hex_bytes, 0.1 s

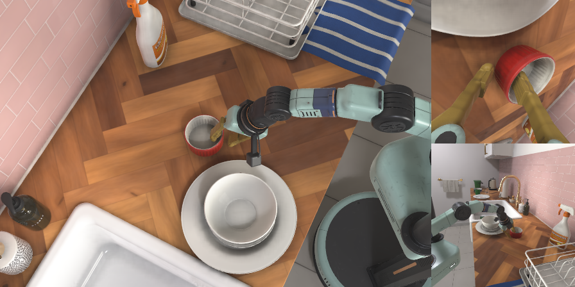R -28 1046 433, -48 87 7, -87 -49 12, 29. Camera 1992, -4 93 37, 100 5 0

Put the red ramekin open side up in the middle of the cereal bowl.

8017FA7FD800800800FFF
